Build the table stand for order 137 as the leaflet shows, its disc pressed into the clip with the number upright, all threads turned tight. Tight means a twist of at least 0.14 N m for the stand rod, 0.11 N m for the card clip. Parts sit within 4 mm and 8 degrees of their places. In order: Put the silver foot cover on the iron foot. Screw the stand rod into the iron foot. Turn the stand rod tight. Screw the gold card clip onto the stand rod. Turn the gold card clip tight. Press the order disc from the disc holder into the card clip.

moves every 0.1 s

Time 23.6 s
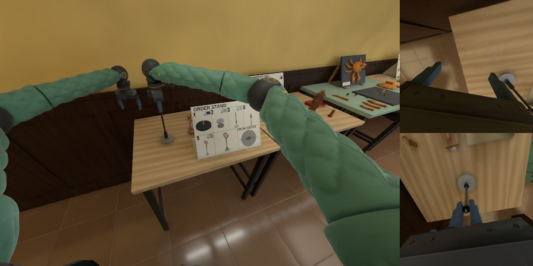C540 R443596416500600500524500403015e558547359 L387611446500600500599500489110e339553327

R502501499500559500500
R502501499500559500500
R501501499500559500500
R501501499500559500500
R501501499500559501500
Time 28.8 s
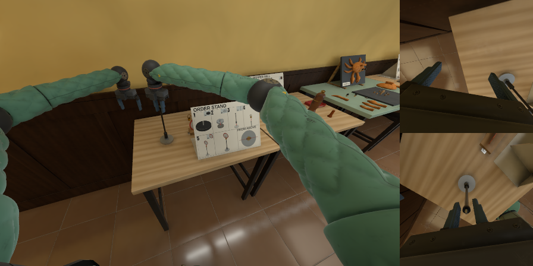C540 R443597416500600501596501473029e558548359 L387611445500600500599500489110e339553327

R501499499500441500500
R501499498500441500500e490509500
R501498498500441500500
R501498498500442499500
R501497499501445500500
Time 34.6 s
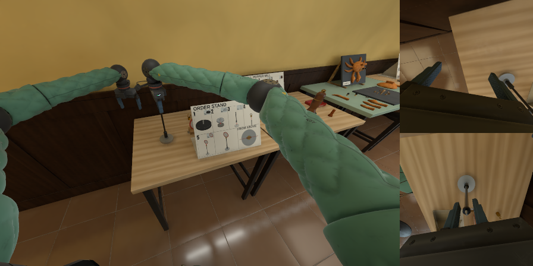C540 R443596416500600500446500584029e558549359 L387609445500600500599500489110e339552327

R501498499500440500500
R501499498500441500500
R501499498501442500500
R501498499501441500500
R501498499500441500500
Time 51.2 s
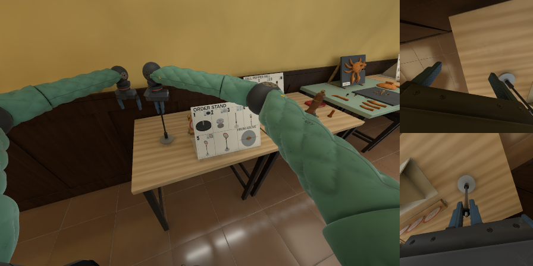C540 R444599416500600500400500500015e558551359 L387611446500600500599500489110e339553327

R501503499500551501500
R502503499500552501500
R502503499500552500500
R502503499500549500500
R501503499500547500500
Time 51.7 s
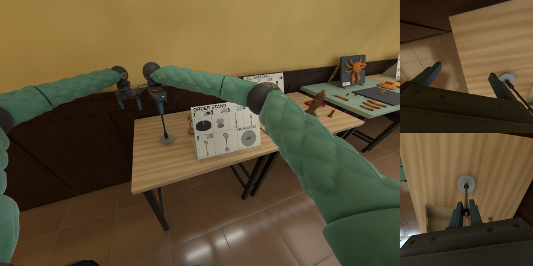C540 R444599416500600500444499583015e558551359 L387611446500600500599500489110e339553328

R502503499500542500500
R502503498500540500500
R501503498500534500500
R501503498500528500500
R500503498500522500500
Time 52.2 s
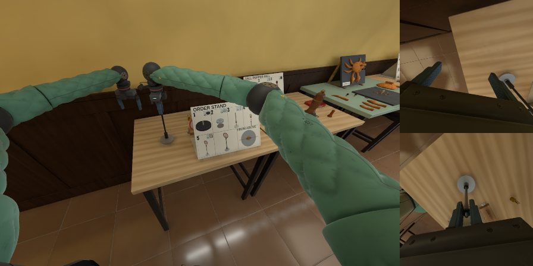C540 R444600416500600501497499600015e558551359 L387611446500600500599500489110e339553327

R501503498500516501500
R501502498500511501500
R501502498500506500500
R500502498500503500500
hold
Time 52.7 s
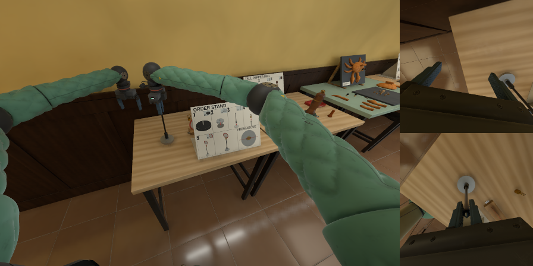C540 R444600416500600501515499599015e558551359 L387611446500600500599500489110e339553327

hold
R501502498500501500500
R501502498500502500500
hold
hold
R500502498500501500500
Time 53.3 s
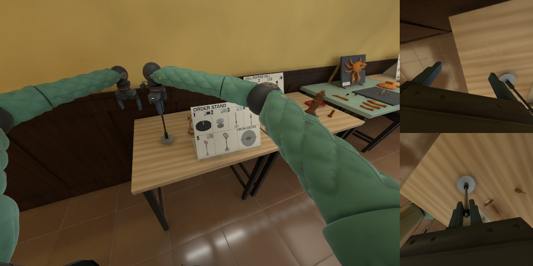C540 R444600416500600501517499599015e558551359 L387611446500600500599500489110e339553327

R500502498500502500500
hold
hold
R501502499500500500514
hold
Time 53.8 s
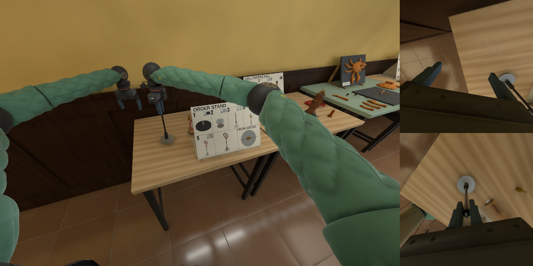C540 R444600416500600501519499598015e558551359 L387611446500600500599500489110e339553327

hold
hold
R500498498500500501500
R501497498
hold
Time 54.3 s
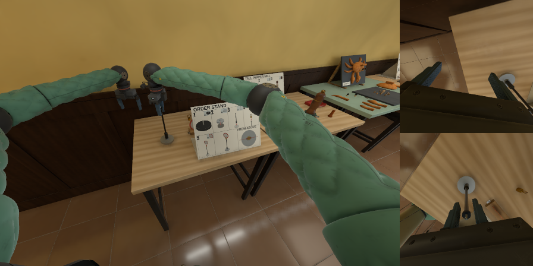C540 R444601416499600501519500598029e558552359 L387611445500600500599500489110e339553327

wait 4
R501499499
hold
hold
R501499498
hold
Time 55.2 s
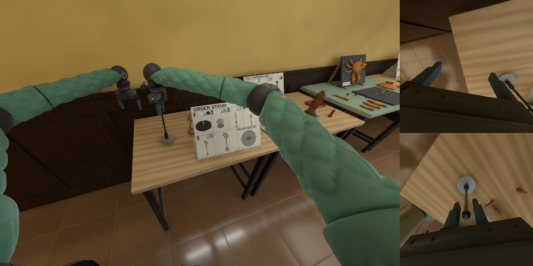C540 R444601416499600501519500598029e558552359 L387611445500600500599500489110e339553327

hold
R501498499500478500500
R502498498500456500500
R502498498500445500500
R502498498500445500500
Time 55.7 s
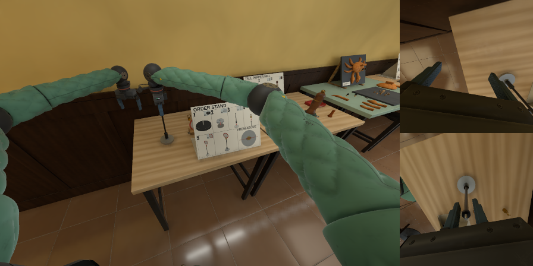C540 R444601415499600500462500592029e559552359 L387611445500600500599500489110e339553327

R501498498501444500500
R501498499501443500500
R501498499501444500500
R501498499500448500500
R501499498500467500500
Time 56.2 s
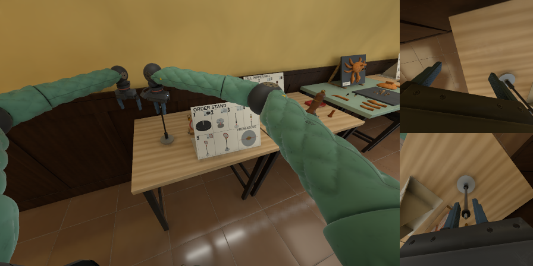C540 R444601415499600500404499529029e559551359 L387611445500600500599500489110e339553327

R501499499500486500500
hold
R501498499501500500471
hold
hold
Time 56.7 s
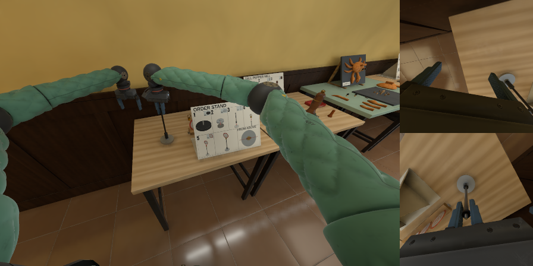C540 R444601415500600501401500516015e559551359 L387611445500600500599500489110e339553327

hold
R501498498500503500500
R501499498500517500500e490510500
R501500499500532500500
R501501499499542500500
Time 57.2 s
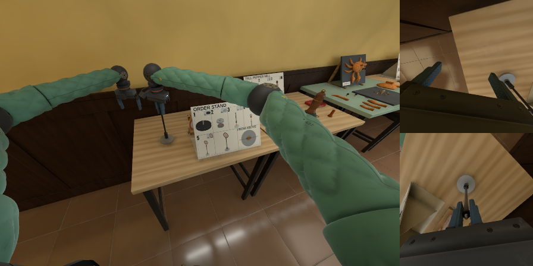C540 R444601416500600501410499545015e559552359 L387610445500600500599500489110e339553327

R501502499499544500500
R501503498500543500500
R501504498500540500500
R501504498500534500500
R501504499500528500500
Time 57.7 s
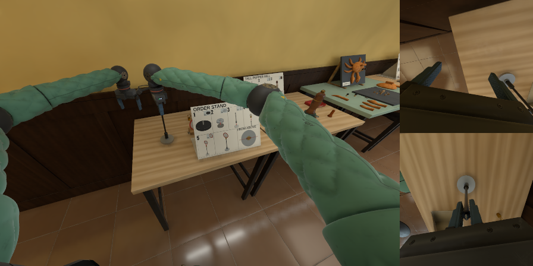C540 R444601416500600501455499589015e558553359 L387610446500600500599500489110e339553327

R501504498500521500500
R501503498500517500500
R501503498500511500500
R501503498500506500500
hold
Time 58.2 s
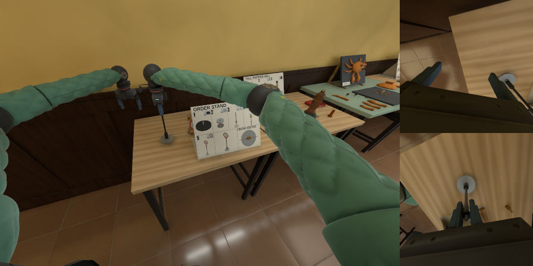C540 R444601416500600501479499598015e558553359 L387610446500600500599500489110e339553327

hold
R501503498499501501531
hold
R501503498500500500500
hold
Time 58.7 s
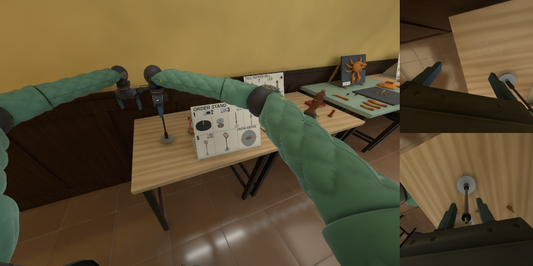C540 R444603415500600500480500598046e558554359 L387611445500600500599500489110e339553327

hold
hold
hold
R501498499
hold
hold
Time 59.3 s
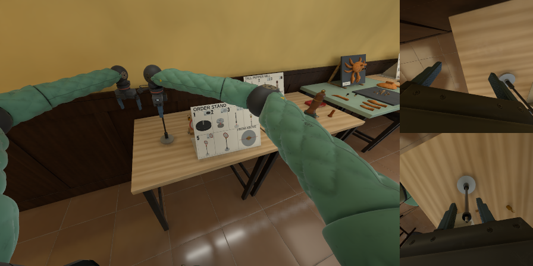C540 R444602415500600500480500598046e558553359 L387610445500600500599500489110e339553327

Re490504501 Le507494508
Le508484508
Le508478507
Le509480508
Le510480509
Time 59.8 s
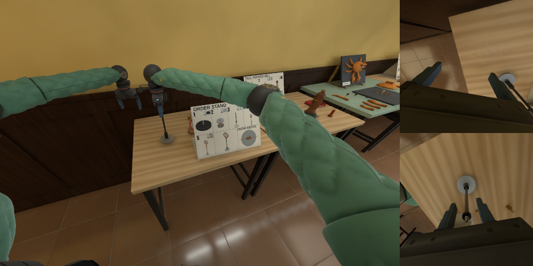C540 R444602415500600500480500598046e559553359 L387610445500600500599500489110e339544327

Le511480509
Le512480510
Le512481509
Le513482510
Le515480511
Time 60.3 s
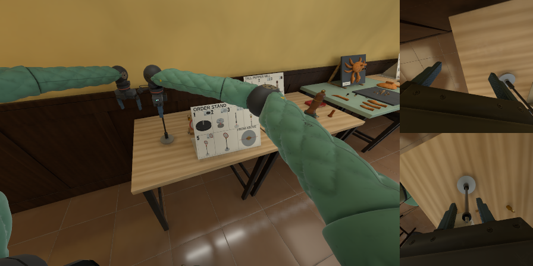C540 R444602415500600500480500598046e559553359 L387611445500600500599500489110e342532328

Le516479511
Le517479511
Le518481512
Le519481512
Le517487512
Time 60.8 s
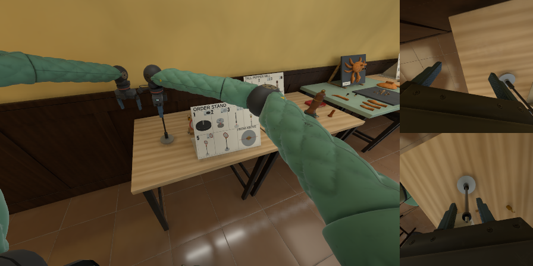C540 R444602415500600500480500598046e558553359 L387610445500600500599500489110e347518329

hold
hold
hold
hold
hold
R502490499
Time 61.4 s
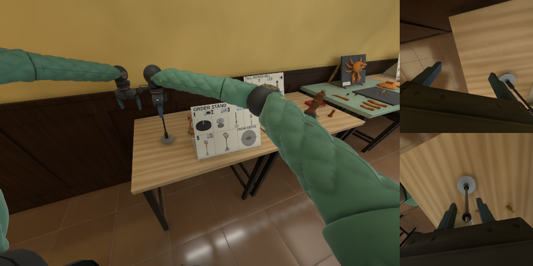C540 R444602415500600500480500598046e558553359 L387610445500600500599500489110e348516329

R501481499
R501472499
R501469498 L502498499500499500460
R501469498 L508500501500495500460e509512513
R503472497 L516502504500491500460e510518516
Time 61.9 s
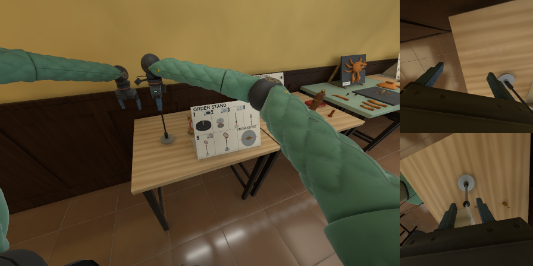C540 R444590415500600501480499598046e558546359 L388611446500600500600500492090e348517330

R511478494 L527505507500484500460e514525522
R522482489499500500500 L536508511500478500476e518530526
R535487482 L544510513500474500500e522535530
R543488478 L546510514500472500500e526531530
R549491474 L549511514501471500500e533522532
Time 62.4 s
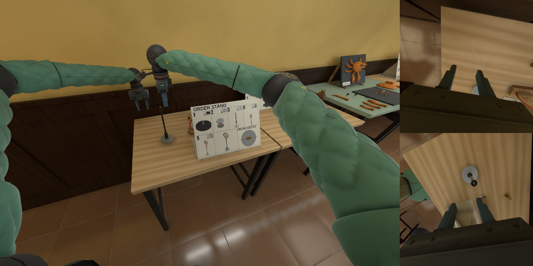C540 R454583410500600500480500598046e572543358 L403615451500600499597500525046e355528339

R550492472 L549511514501471500500e539512532
R549494473 L547510514501472500500e542509532
R550494473 L547511514500471500500e545511532
R550495473 L547510515500470500500e547511531
R550496473 L547510515501471500500e547512529
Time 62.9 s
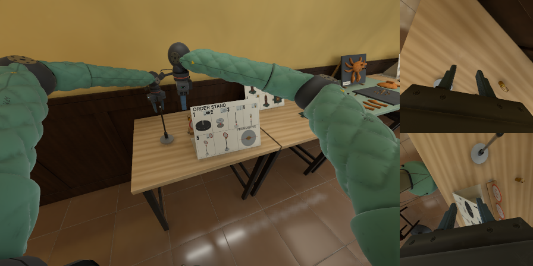C540 R481579396500600500480500598046e599544353 L430622460500600499567501574046e372530352

R550495473 L547511515501471500500e548516528
R551495473e548488480 L548512515501471500500e551517527
R549495474e546484478 L547510514501472500500e552516525
R550493473 L547510514500471500500e555519524
R550495472 L546510514500471500500e556521522
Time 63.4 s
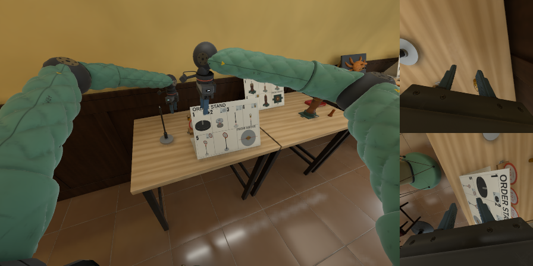C540 R506577383500600500480500598046e624539341 L453628468500600500522500597046e392533362

R550494474 L548511515501471500500e558523521
R546496476 L545510514501473500500e557523518
R542495477 L541509512501475500500
R532496482 L530505509501481500500
R521496487 L521504505501487500500
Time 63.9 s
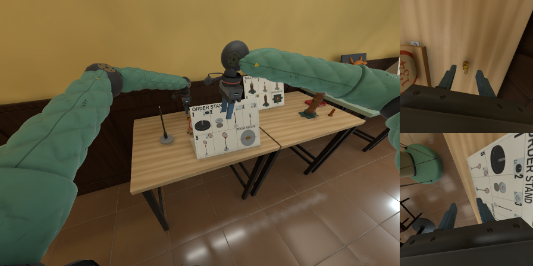C540 R526576372500600500480500598046e644540327 L473634475500600500479500598046e413539369

R509498493 L509501503501493499500
hold
L498499499500500500500
hold
hold
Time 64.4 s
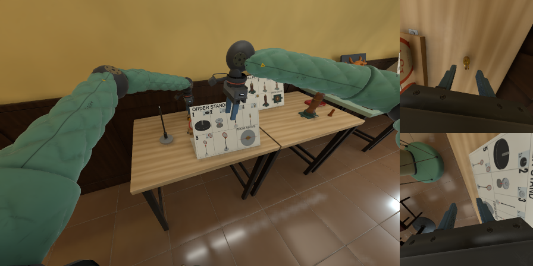C540 R530575370500600500480500598046e646540325 L477635476500600500471500596046e417540369

hold
hold
L499498499
R498498499
hold
hold
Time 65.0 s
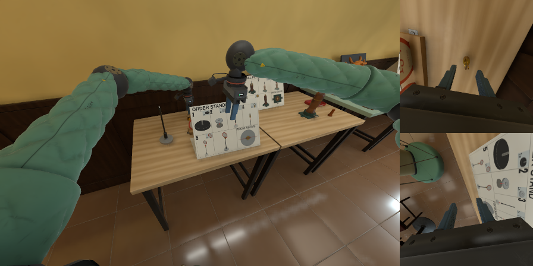C540 R530575370500600500480500598046e646540325 L477635476500600500471500596046e416540369

R499499499
hold
L499501498
L498508498500501500500
L497516498
L497522498
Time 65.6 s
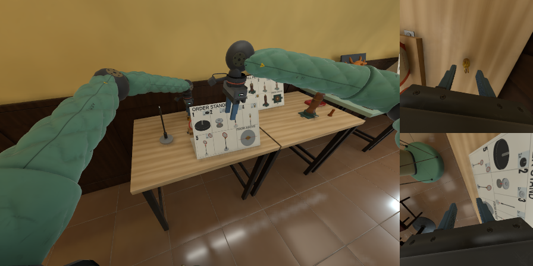C540 R530575370500600500480500598046e646540326 L476639476500600500472500596046e416542370

L498525498e518526504
L499524499
L500520499
L499516498
L499509498
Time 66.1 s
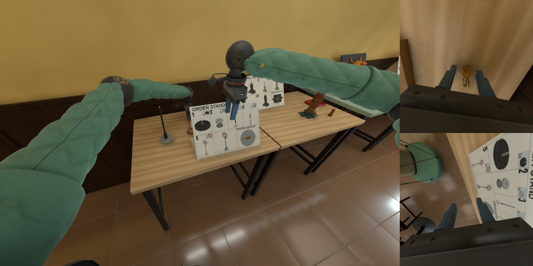C540 R530576370500600500480500598046e646540325 L476651476500600500472500596046e419549370

hold
hold
L499498499500500500460
L499498499500500500460
L499499499500500500460
L499498499501500500460
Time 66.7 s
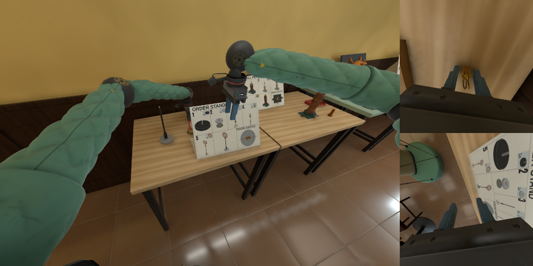C540 R530575370500600500480500598046e646540326 L476652476500600500472500596023e419550370

L499498498501500500477
hold
hold
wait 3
L500490499
L499481498
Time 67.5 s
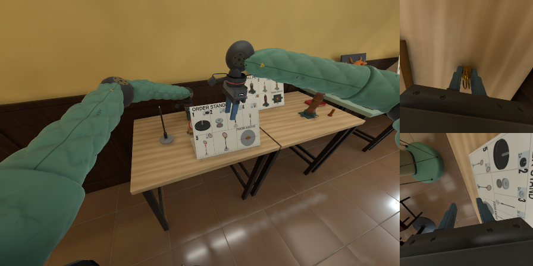C540 R530576370500600500480500598046e646540325 L476651476500600500472500596020e418549370

L496472493500499500500
L492468486500498500500e493486499
L488461478500497500500e483475495
L483456471e473471491
L481455466499498500500e468471487
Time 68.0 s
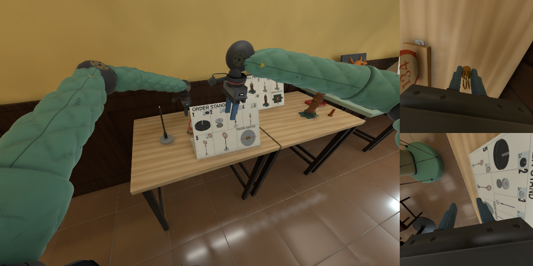C540 R530576370500600500480500598046e646540325 L471634468500600501469499595020e405534366

L480456465499498499500e468473486
L480456463499498500500e469473484
L480456463499498500500e470475483
L480456463499498500500e472476482
L480456464499497500500e473477481
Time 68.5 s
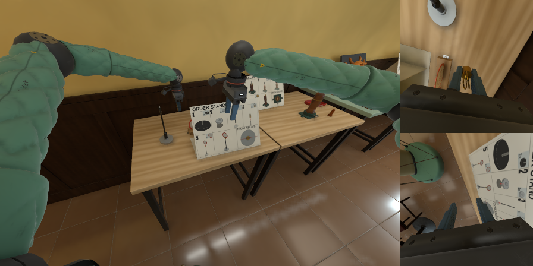C540 R530575370500600500480500598046e646540326 L462613450500600501465499594020e385515355

L480457463499497500500e474479480
L481457463499498500500e475480479
L481457463499498500500
R500498499 L481457464499498500500
L480458463499498500500
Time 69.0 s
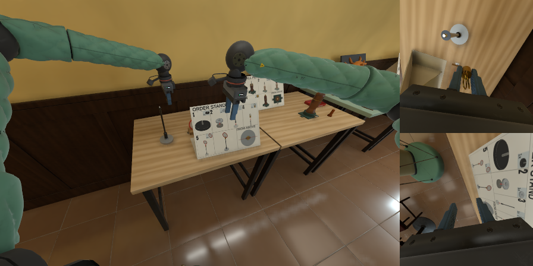C540 R530575370500600500480500598046e646540326 L453594434500600501462500592020e368502341

L480460463500498500500e477486476
L482468466500497500500e481488479
L485477471499497501500
L490491480
L495501488499498500500
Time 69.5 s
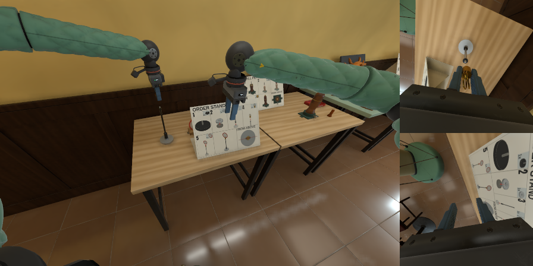C540 R530576371500600500480500598046e646540327 L443579417500600500458500591020e356497328

L499505495
hold
L501498498
hold
hold
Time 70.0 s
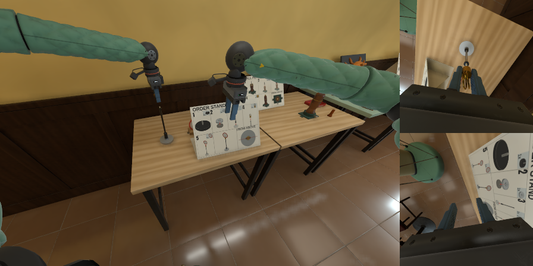C540 R530576370500600499480501598046e646540326 L443581416500600500456500590020e354497327

hold
L501504500
L501509500
L501512501
L501511500
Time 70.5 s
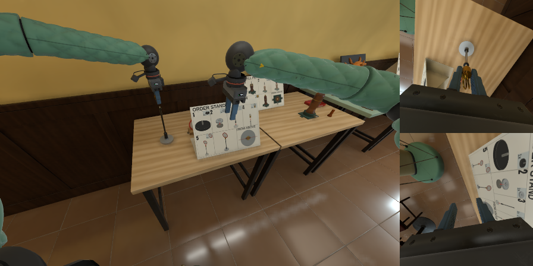C540 R530576370500600499480501598046e646540326 L443584416501600500456500590020e355499329

L501508499
L501505498
L501503499
L501503499
L501502499e509501508
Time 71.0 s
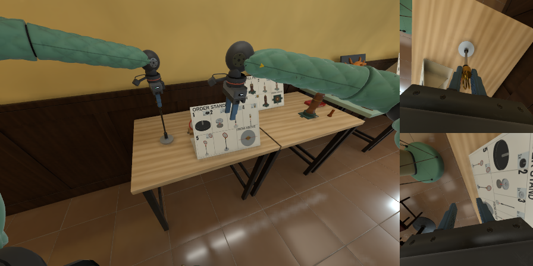C540 R530576370500600500480500598046e646540326 L443588417500600500457500590020e355501330

hold
hold
hold
L501497499
L501492499
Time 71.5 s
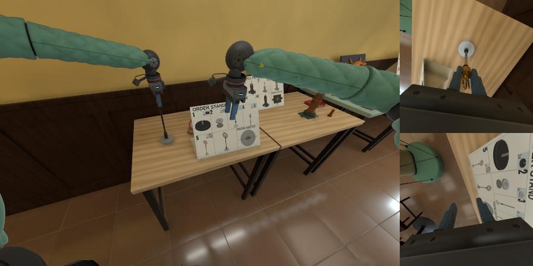C540 R530576371500600499480501598046e646540326 L443587417500600500457500590020e355499330

L501487499
L501484498
L501484498
L501486498
hold
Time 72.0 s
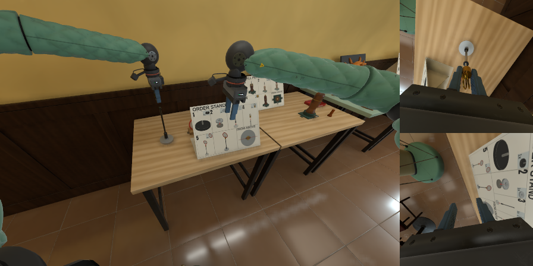C540 R530575370500600500480500598046e646540326 L443581417500600500457500590020e355498328

L501496499
hold
hold
L501502498
L501507497
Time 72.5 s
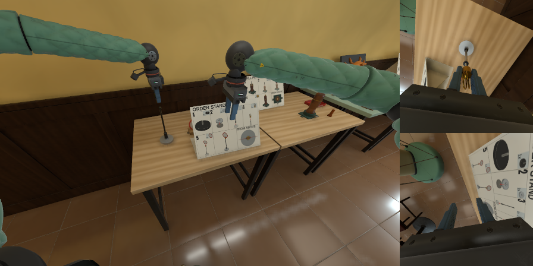C540 R530575370500600499480501598046e646540326 L443581417500600500457500590020e355498328

L501511497
L501510498
L501507499
L501504499e508502508
L501503498
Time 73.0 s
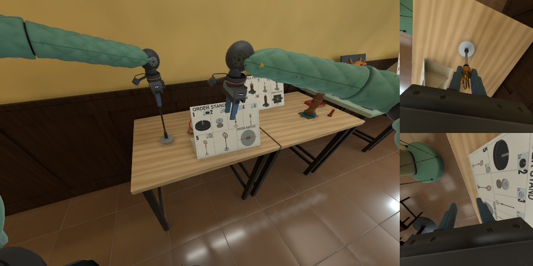C540 R530575370500600499480501598046e646540326 L443587416500600500457500590020e355499329

L501503498
hold
L500501499
hold
hold
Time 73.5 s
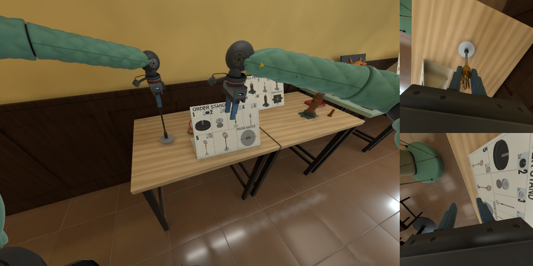C540 R530575370500600499480500598046e646540326 L443588416501600500457500590020e355500329

hold
L501499499
L501501499501504500500
L501502499501523500500
L501501498500544501500e501514509
L500501498500556501500
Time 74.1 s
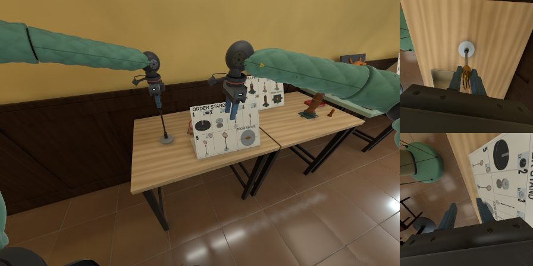C540 R530575370500600500480500598046e646540326 L443589416500600500496500600020e354503330

L500501499500559500500e501515509
L500500499500559500500
L501501498500558500500e502515509
L501500498501558500500
L500500499500558500500e501515508
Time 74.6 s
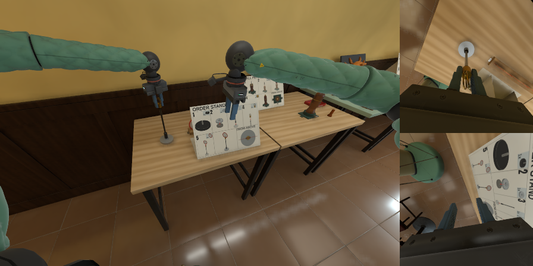C540 R530575370500600500480500598046e646540326 L443589416500600500584500555020e351509331

L500500499500560500500e502513508
L501500499500559500500
L501500498501559500500e502512507
L500500499501559500500
L500500499500560500500e503513508
